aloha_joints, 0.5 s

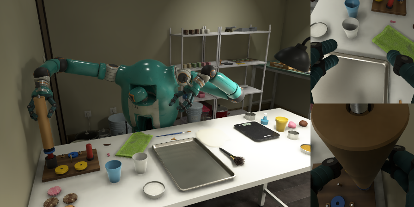R joints 99 83 -83 87 -68 39 -101, 648 -301 276, 66 40 -63, 53 -85 2, 36, tips 0 -27 145, 12 24 146, -12 28 147. L joints 19 73 22 131 -81 71 -93, 402 250 266, 51 -60 -61, -76 -64 -1, 65, tips 0 42 145, 12 -40 146, -12 -40 146. Torso joints 474. Base. Camera 1456 418 652, -91 -23 -33, -24 97 -3
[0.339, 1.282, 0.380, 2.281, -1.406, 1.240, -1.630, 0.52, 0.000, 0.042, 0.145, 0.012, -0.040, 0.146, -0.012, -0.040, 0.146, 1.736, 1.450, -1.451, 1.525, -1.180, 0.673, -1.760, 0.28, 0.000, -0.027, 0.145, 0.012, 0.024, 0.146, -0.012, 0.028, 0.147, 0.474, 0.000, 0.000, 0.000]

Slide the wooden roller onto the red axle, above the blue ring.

[0.340, 1.282, 0.377, 2.280, -1.407, 1.240, -1.630, 0.52, 0.000, 0.042, 0.145, 0.012, -0.041, 0.147, -0.012, -0.041, 0.147, 1.708, 1.448, -1.455, 1.535, -1.190, 0.642, -1.760, 0.31, 0.000, -0.029, 0.145, 0.012, 0.026, 0.146, -0.012, 0.030, 0.147, 0.474, 0.000, 0.000, 0.000]
